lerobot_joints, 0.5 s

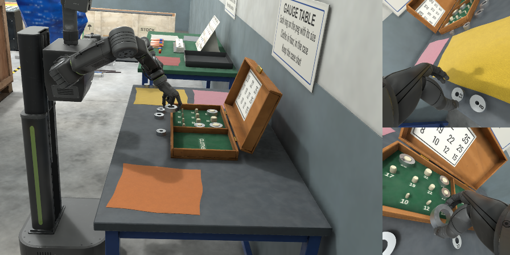R joints 127 24 -129 116 -105 69 -64, 505 -104 88, -1 0 -100, 91 -41 -1, 48, tips 13 9 104, 20 70 105, 5 70 105, -8 35 47, -19 35 43. L joints 110 100 -108 103 108 -61 -36, 417 464 65, 0 0 -100, -82 57 0, 50, tips 13 -8 105, 20 -71 105, 5 -70 105, -8 -34 56, -18 -33 50. Torso joints 649. Base. Camera 471 -1783 703, 7 92 -39, 100 -5 7
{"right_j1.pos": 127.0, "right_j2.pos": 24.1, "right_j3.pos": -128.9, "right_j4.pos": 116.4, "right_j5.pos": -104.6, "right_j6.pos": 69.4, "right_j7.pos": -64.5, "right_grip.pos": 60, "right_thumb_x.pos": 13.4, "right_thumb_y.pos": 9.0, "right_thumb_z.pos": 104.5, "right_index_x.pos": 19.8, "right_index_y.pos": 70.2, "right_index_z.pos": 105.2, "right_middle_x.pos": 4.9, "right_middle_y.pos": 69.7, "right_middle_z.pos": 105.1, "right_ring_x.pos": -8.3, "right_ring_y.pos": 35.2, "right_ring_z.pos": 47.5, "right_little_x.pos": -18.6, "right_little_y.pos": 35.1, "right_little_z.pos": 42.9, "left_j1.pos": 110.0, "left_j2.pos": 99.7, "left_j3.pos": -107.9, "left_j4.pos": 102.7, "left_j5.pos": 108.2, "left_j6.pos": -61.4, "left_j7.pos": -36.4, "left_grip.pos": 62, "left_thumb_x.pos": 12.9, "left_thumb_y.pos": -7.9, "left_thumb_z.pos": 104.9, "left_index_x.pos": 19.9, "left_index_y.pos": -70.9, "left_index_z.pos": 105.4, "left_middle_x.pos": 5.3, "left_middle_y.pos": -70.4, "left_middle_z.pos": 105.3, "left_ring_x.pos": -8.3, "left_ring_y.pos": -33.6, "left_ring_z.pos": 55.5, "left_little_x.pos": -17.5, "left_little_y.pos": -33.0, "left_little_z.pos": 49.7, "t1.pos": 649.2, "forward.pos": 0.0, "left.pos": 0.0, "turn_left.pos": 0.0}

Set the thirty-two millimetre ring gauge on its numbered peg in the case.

{"right_j1.pos": 118.4, "right_j2.pos": 13.2, "right_j3.pos": -127.7, "right_j4.pos": 87.3, "right_j5.pos": -98.2, "right_j6.pos": 68.1, "right_j7.pos": -76.0, "right_grip.pos": 42, "right_thumb_x.pos": 14.8, "right_thumb_y.pos": 33.9, "right_thumb_z.pos": 99.6, "right_index_x.pos": 19.1, "right_index_y.pos": 57.2, "right_index_z.pos": 103.2, "right_middle_x.pos": 5.0, "right_middle_y.pos": 57.5, "right_middle_z.pos": 102.4, "right_ring_x.pos": -8.4, "right_ring_y.pos": 35.8, "right_ring_z.pos": 46.9, "right_little_x.pos": -18.3, "right_little_y.pos": 35.1, "right_little_z.pos": 42.8, "left_j1.pos": 110.0, "left_j2.pos": 99.8, "left_j3.pos": -107.9, "left_j4.pos": 102.8, "left_j5.pos": 108.2, "left_j6.pos": -61.4, "left_j7.pos": -36.4, "left_grip.pos": 63, "left_thumb_x.pos": 13.0, "left_thumb_y.pos": -7.6, "left_thumb_z.pos": 104.9, "left_index_x.pos": 19.9, "left_index_y.pos": -71.2, "left_index_z.pos": 105.4, "left_middle_x.pos": 5.3, "left_middle_y.pos": -70.6, "left_middle_z.pos": 105.3, "left_ring_x.pos": -8.3, "left_ring_y.pos": -33.6, "left_ring_z.pos": 55.6, "left_little_x.pos": -18.0, "left_little_y.pos": -33.1, "left_little_z.pos": 49.1, "t1.pos": 649.5, "forward.pos": -0.1, "left.pos": 0.0, "turn_left.pos": 0.0}
